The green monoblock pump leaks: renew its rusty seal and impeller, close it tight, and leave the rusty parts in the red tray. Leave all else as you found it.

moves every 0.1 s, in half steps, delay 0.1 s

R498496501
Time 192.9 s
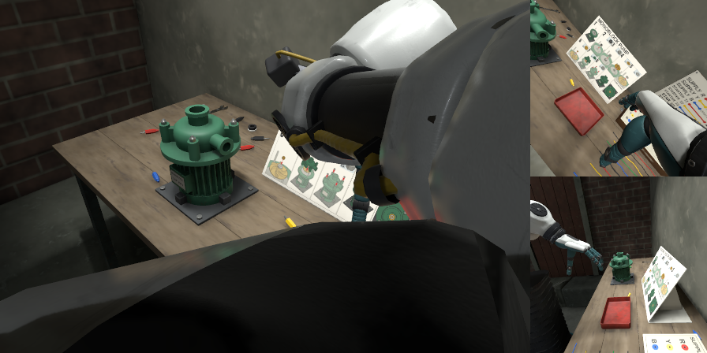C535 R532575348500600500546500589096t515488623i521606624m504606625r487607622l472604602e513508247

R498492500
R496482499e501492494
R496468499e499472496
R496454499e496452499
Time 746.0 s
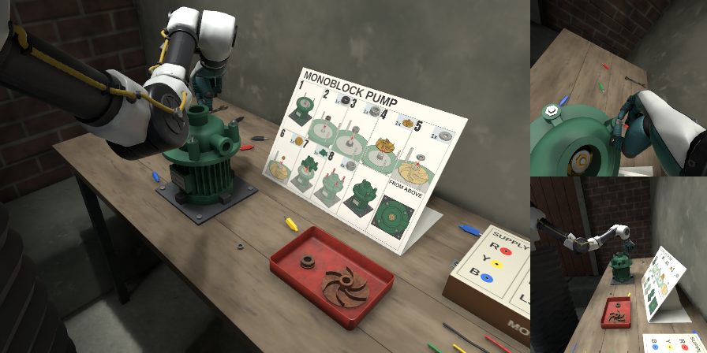C535 R462604471501600490451509587002t518535607i518561608m506543574r490540566l478539559e456564379

R495494497502446507500t500501498i501495497m500500497r500500497l501500497
hold
R497494497500494500500t500503499i500496499m500500497r500500497
Ri500496499m500500497r500500497l500500498
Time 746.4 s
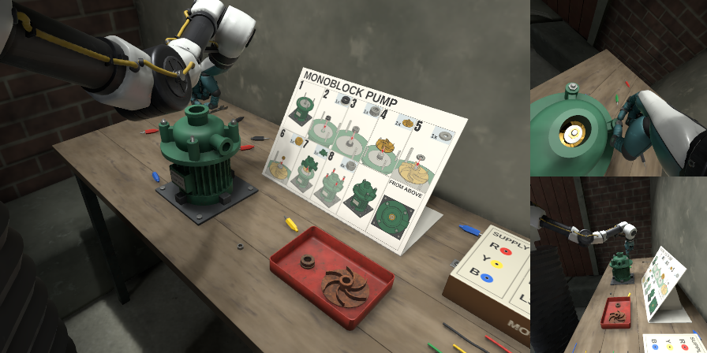C535 R461604471500600492421505561001t518534605i519559607m506543572r490540564l479539557e456554388

Rm500500497l500500498
Rm500500497r500500497l500501498
R501496496500506500500t501506497i501494497m500500497r500500497l501501498
R501496496500518498500t501508496i501493496m500500497l501501498
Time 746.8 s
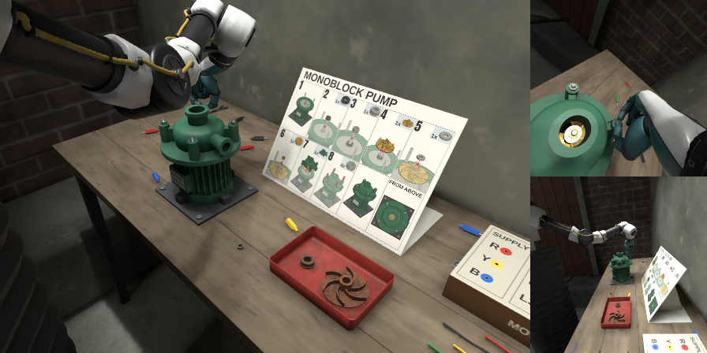C535 R461603471500600491421505561001t517534606i518559608m506543568r490540561l479540555e456554388

R501498496501530496500i501492496m500500497r500501498l500501498
R501496496501538496500t501509496i502491496m500501498r500501498
R501496496501540496500t501510495r500501499l500501499
R501498496501542496500i502490495r500502499
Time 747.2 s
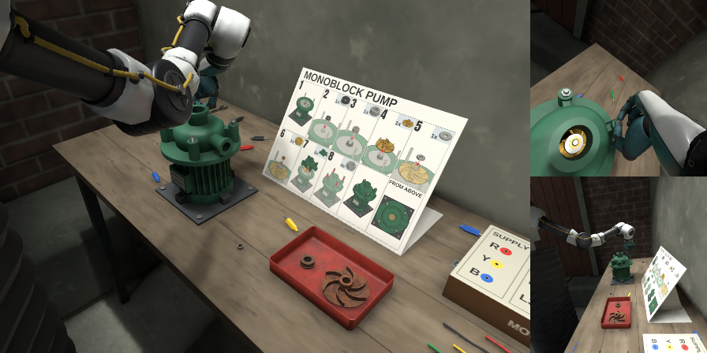C535 R461603471500600492434506575001t517535606i518559608m506544564r490541558l479541552e457560383

R501498496499544496500t501510494i501489494
R501498496499544496500t501511494m500500501
R501498496499542496500t502512493i503488493r500500501l500499501
R501498496501542496500
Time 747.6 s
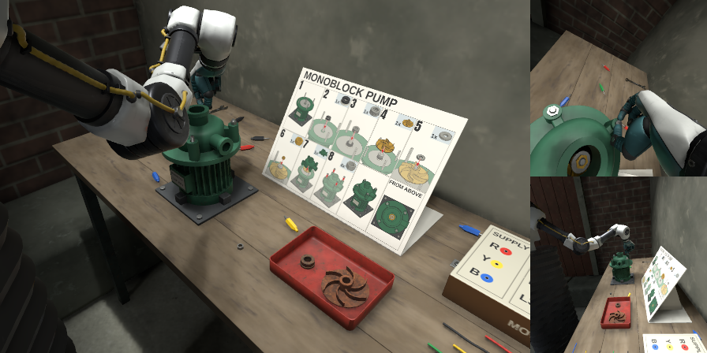C535 R461603471500600491461508592001t517535606i518559608m506544564r490542557l479542552e455566377

R501498496501544496500t502513492i502487492
R500498494499542496500
R500498494499542496500t501513492i500486492r499500499l500501499
R501498494499542496500
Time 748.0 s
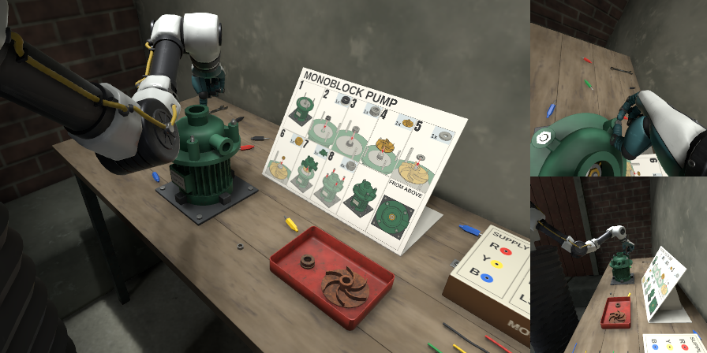C535 R461603471500600492491508599001t518536606i518559608m506544565r490542558l478541553e451570375

R500498494501542496500t501515491i502485491m500500499
R497498495499544496500
R500498494499544496500t501516490i500484490r500501499
R501498494499544496500
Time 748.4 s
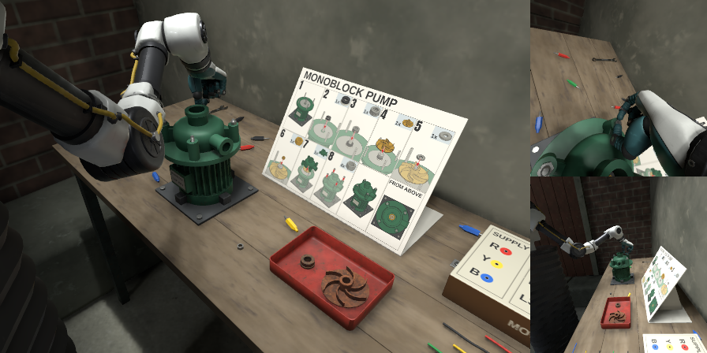C535 R461603471500600492522508597001t518536606i518559608m506544564r490542557l478542552e445572374

R502498492499542496500
R502498492499542496500t503517489i504483489m500501499l500500499
R502498492499544496500
R502498492499544496500
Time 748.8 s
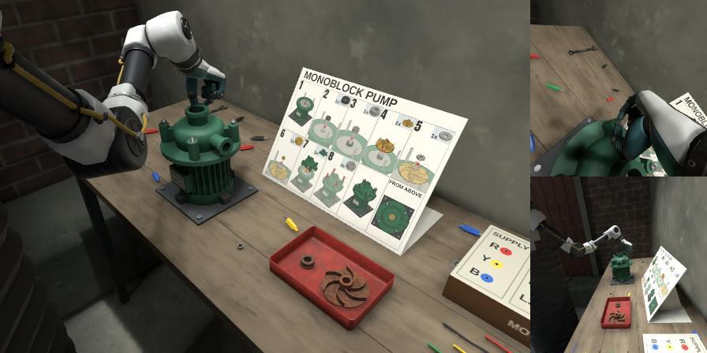C535 R461603471500600492551507586001t517536607i518559608m506544564r490543557l478542552e439572376

R499496498500492500500
R499496496
hold
hold
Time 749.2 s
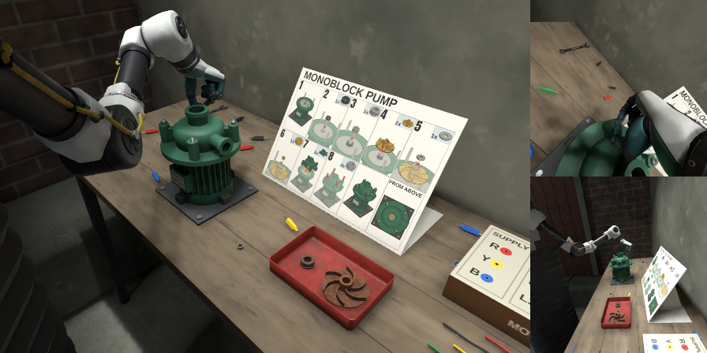C535 R461603471500600492555506584001t518536607i518559608m506545563r490543556l478542551e438572377

hold
R497496497500500500500
hold
hold
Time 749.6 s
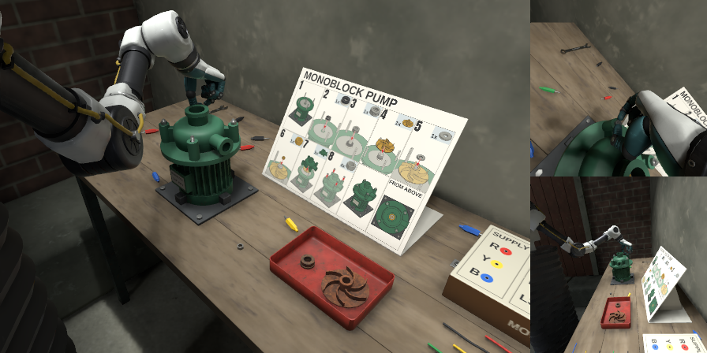C535 R461603471500600492554507584001t517536607i518559608m506545563r490543556l478542551e438572377

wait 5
Rt503516490
Rt501508496i502491496
Rt500499500i500500501
Rt500497500i500502500
Rt500495502i499505500
Rt500495500i499506499m500499503r500499502l501499502
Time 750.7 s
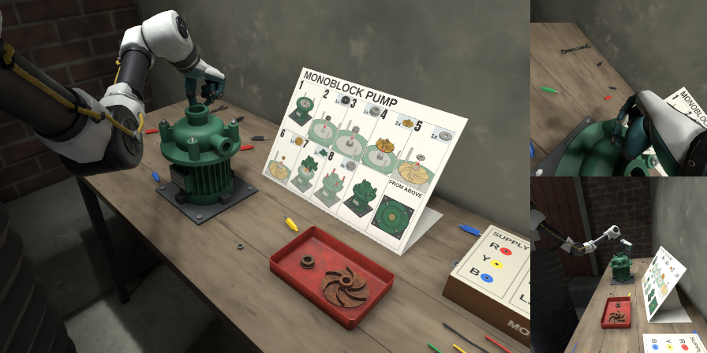C535 R461603471500600492554507584002t517535607i518559609m506545563r490543556l478542551e438572377

Rt500496500m500500506r501497504l501498503
Rt500498499m500500506r500498506l501498506
Rm500500506r500499504
R500482498t500498500i500501500m500499505
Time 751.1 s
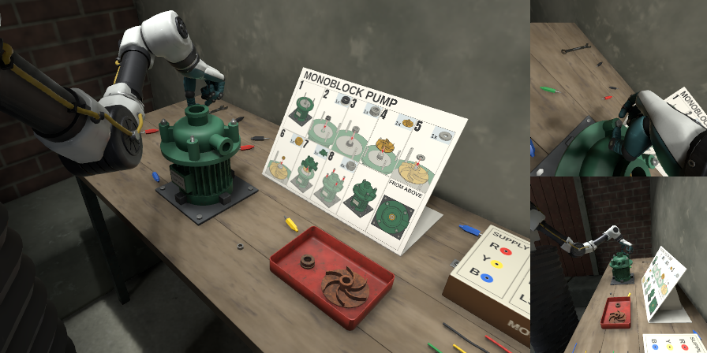C535 R461603471500600492554507584010t517530607i517565608m506545568r490540560l478540555e438572377

R499460498t500498500m500499504r500500502l500500502
R509442480502514500500m500500502r500500502
R526436453502534500500m500500501r500500502l500500502
R541446426504546501500r500500502
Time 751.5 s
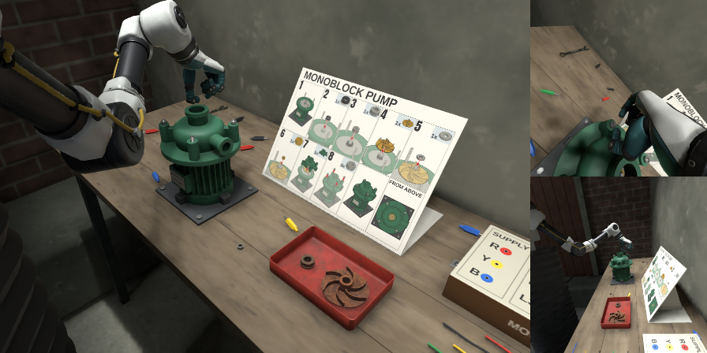C535 R462597470499600493557506582012t518528607i517566608m506544574r490540564l478539558e439571377

R544466406505548503500
R543492393505544503500
R538514390507540504500l501500500
R530534394510534502500
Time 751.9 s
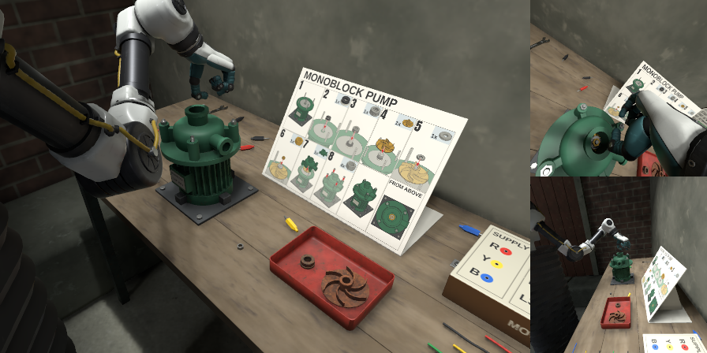C535 R471590452496600498581505559012t518528607i517566608m506544574r490540566l478539559e448576367

R526548397510530502500
R523556401508526502500
R521562406508522500500
R518570412508520500500
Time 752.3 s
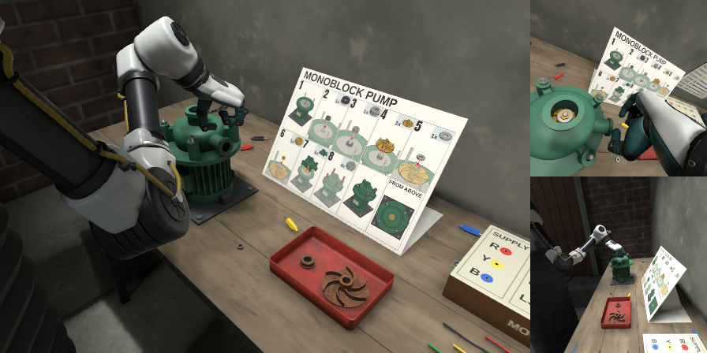C535 R477599431494600506592503539012t518527607i517566608m506544574r490540566l479539559e461581343

R514574417508520500500
R515578423506518500500
R514584425506518500500
R511586431506518501500
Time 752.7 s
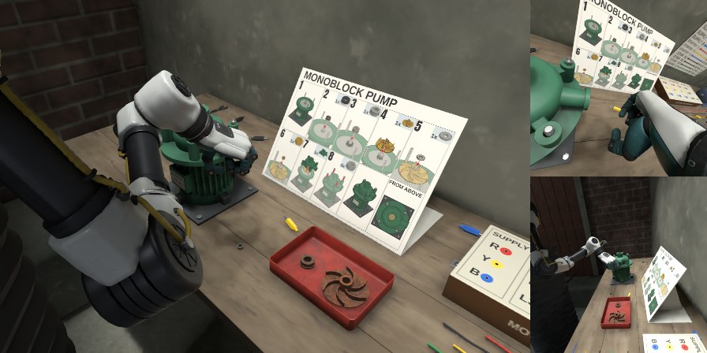C535 R482615413496599513597500526012t518527607i517566608m506544574r490540566l479539559e467580321

R512588437504518501500
R510578451502514499500
R506560467500512498500
R502534482
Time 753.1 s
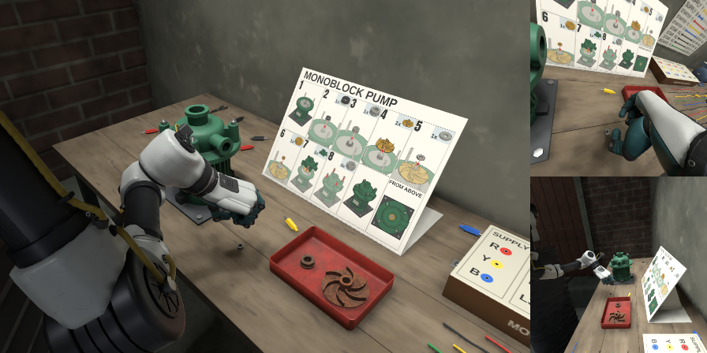C535 R485634400498599517599500514012t518527607i517566608m506544574r490540566l479539559e463580308

R500514494
hold
hold
hold
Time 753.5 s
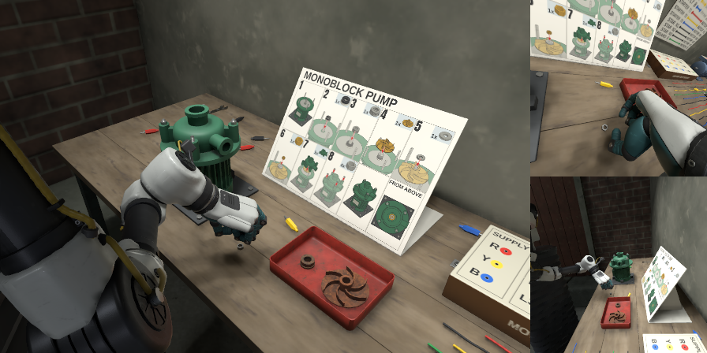C535 R485639397499599517599500511012t518527607i517566608m506544574r490540566l479539559e461580306

hold
hold
R497498505
R498498508
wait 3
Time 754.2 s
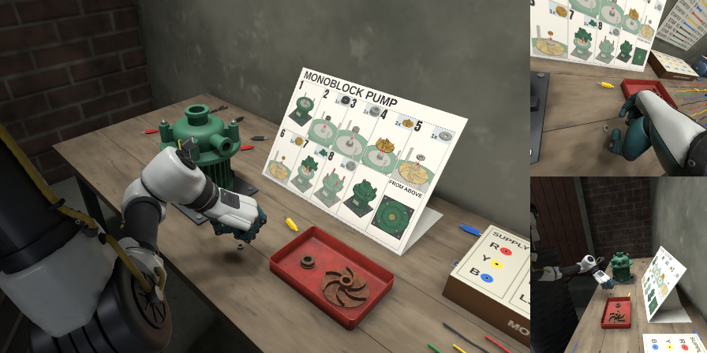C535 R485639398498599517599500511012t518527607i517566608m506544574r490540566l479539559e461581307

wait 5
R496518507500502500500
R497538514500504500500
R497550514
R498550508
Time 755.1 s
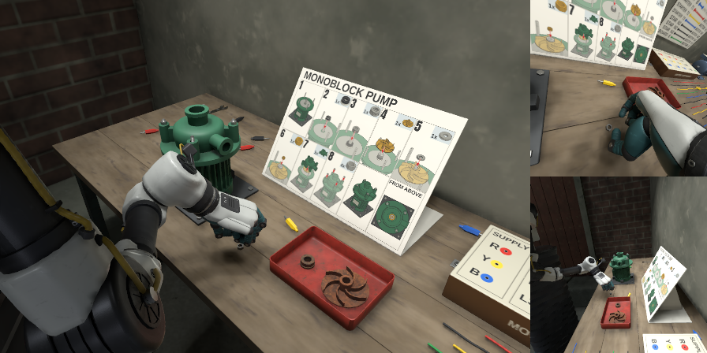C535 R485643400499599517600500509012t518527607i517566608m506544574r490540566l479539559e458582309

R500540502
R498528501
R498512501
R498502500
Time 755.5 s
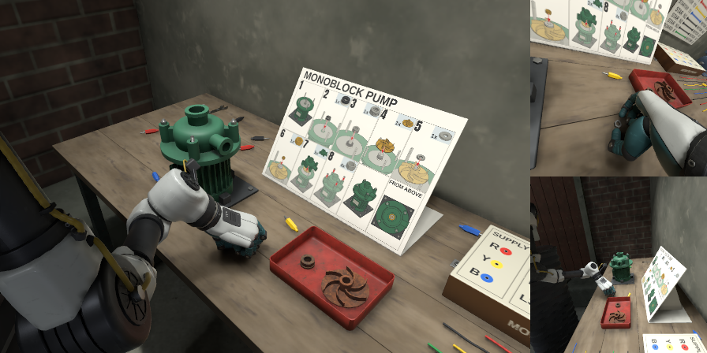C535 R485652401499599517600500509012t518527607i517566608m506544574r490540566l479539559e454584312

hold
Rt500505500i501495500
hold
Ri501495500
